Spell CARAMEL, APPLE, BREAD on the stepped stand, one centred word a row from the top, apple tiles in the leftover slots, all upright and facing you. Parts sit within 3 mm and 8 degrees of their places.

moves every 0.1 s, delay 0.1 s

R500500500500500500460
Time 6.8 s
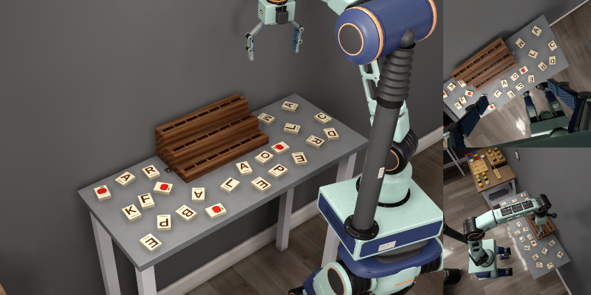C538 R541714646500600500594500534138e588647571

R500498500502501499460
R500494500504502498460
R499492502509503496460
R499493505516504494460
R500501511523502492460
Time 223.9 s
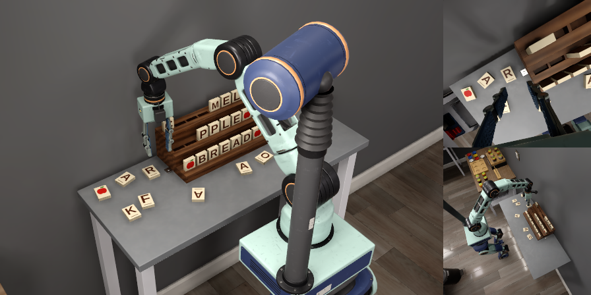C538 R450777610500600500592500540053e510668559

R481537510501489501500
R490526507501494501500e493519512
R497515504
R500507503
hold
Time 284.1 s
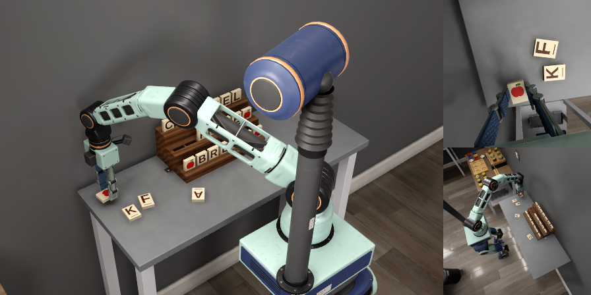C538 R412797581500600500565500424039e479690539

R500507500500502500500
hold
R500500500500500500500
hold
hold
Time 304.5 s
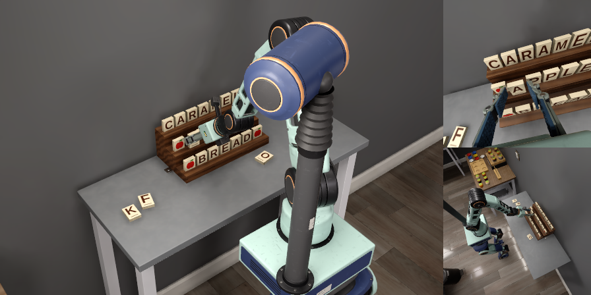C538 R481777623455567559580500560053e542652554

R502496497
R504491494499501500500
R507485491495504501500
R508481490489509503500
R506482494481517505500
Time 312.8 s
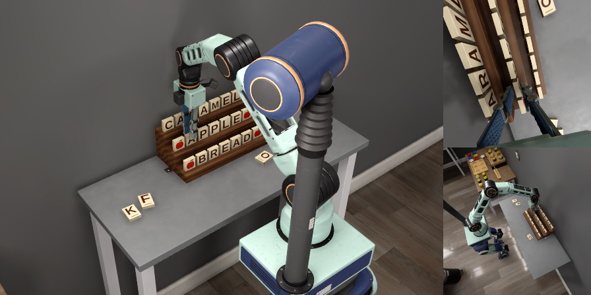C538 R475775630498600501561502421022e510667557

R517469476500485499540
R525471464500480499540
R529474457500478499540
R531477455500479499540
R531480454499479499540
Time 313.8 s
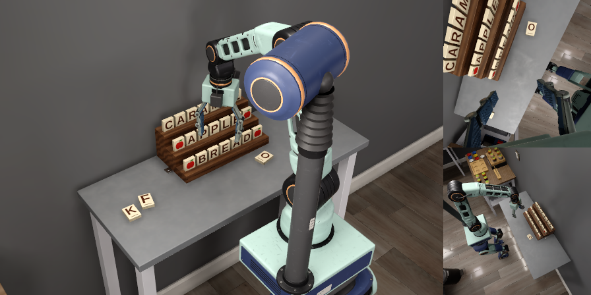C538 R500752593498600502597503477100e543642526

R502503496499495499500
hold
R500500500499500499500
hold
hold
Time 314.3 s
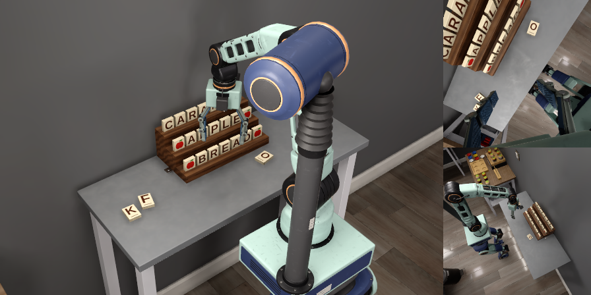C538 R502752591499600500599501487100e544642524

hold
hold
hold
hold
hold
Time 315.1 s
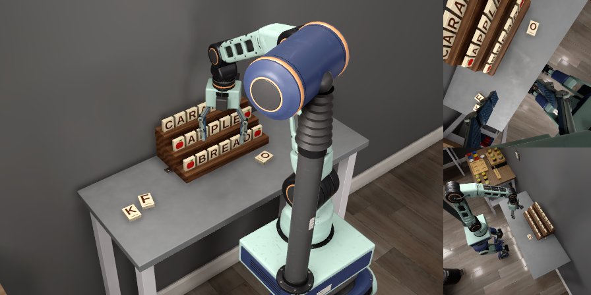C538 R502752591499600500599501487100e544642525

done
